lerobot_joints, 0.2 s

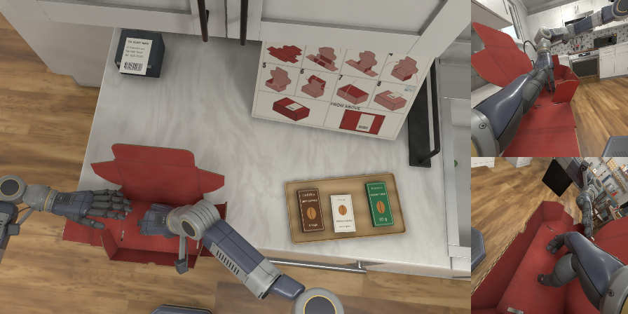R joints 26 85 -96 80 111 -54 -45, 487 5 932, 0 0 -100, 2 100 0, 56, tips 15 11 125, 24 82 125, 6 81 125, -10 40 66, -22 39 59. L joints 47 58 -69 57 127 -93 -65, 477 157 948, -36 -58 -73, -27 81 -51, 29, tips 55 -104 74, 27 -144 97, 4 -153 102, -18 -145 97, -41 -124 82. Torso joints 579. Base. Camera 381 -195 1990, 30 3 -95, 11 -99 1
{"right_j1.pos": 26.4, "right_j2.pos": 84.6, "right_j3.pos": -96.1, "right_j4.pos": 79.6, "right_j5.pos": 111.1, "right_j6.pos": -54.1, "right_j7.pos": -45.0, "right_grip.pos": 58, "right_thumb_x.pos": 15.0, "right_thumb_y.pos": 10.7, "right_thumb_z.pos": 125.0, "right_index_x.pos": 23.9, "right_index_y.pos": 82.3, "right_index_z.pos": 125.5, "right_middle_x.pos": 6.3, "right_middle_y.pos": 81.2, "right_middle_z.pos": 125.4, "right_ring_x.pos": -9.8, "right_ring_y.pos": 40.1, "right_ring_z.pos": 65.8, "right_little_x.pos": -21.6, "right_little_y.pos": 38.7, "right_little_z.pos": 59.3, "left_j1.pos": 47.4, "left_j2.pos": 57.9, "left_j3.pos": -69.2, "left_j4.pos": 56.7, "left_j5.pos": 126.5, "left_j6.pos": -92.6, "left_j7.pos": -65.0, "left_grip.pos": 31, "left_thumb_x.pos": 55.0, "left_thumb_y.pos": -103.9, "left_thumb_z.pos": 74.3, "left_index_x.pos": 26.9, "left_index_y.pos": -143.6, "left_index_z.pos": 96.8, "left_middle_x.pos": 4.1, "left_middle_y.pos": -153.2, "left_middle_z.pos": 102.0, "left_ring_x.pos": -17.7, "left_ring_y.pos": -144.5, "left_ring_z.pos": 96.9, "left_little_x.pos": -41.3, "left_little_y.pos": -124.0, "left_little_z.pos": 82.1, "t1.pos": 578.7, "forward.pos": 0.0, "left.pos": 0.0, "turn_left.pos": 0.0}

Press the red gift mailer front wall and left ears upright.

{"right_j1.pos": 26.6, "right_j2.pos": 83.2, "right_j3.pos": -96.7, "right_j4.pos": 79.0, "right_j5.pos": 110.8, "right_j6.pos": -53.6, "right_j7.pos": -46.0, "right_grip.pos": 42, "right_thumb_x.pos": 16.0, "right_thumb_y.pos": 24.7, "right_thumb_z.pos": 124.0, "right_index_x.pos": 22.9, "right_index_y.pos": 76.3, "right_index_z.pos": 125.5, "right_middle_x.pos": 6.3, "right_middle_y.pos": 75.2, "right_middle_z.pos": 124.4, "right_ring_x.pos": -9.8, "right_ring_y.pos": 40.0, "right_ring_z.pos": 62.7, "right_little_x.pos": -20.6, "right_little_y.pos": 38.7, "right_little_z.pos": 56.3, "left_j1.pos": 46.7, "left_j2.pos": 58.2, "left_j3.pos": -69.5, "left_j4.pos": 56.0, "left_j5.pos": 126.5, "left_j6.pos": -92.9, "left_j7.pos": -64.0, "left_grip.pos": 30, "left_thumb_x.pos": 55.3, "left_thumb_y.pos": -103.8, "left_thumb_z.pos": 74.3, "left_index_x.pos": 26.9, "left_index_y.pos": -144.2, "left_index_z.pos": 96.2, "left_middle_x.pos": 4.1, "left_middle_y.pos": -152.8, "left_middle_z.pos": 102.4, "left_ring_x.pos": -18.1, "left_ring_y.pos": -144.8, "left_ring_z.pos": 97.6, "left_little_x.pos": -43.3, "left_little_y.pos": -122.1, "left_little_z.pos": 83.0, "t1.pos": 577.7, "forward.pos": 0.0, "left.pos": 0.0, "turn_left.pos": 0.0}
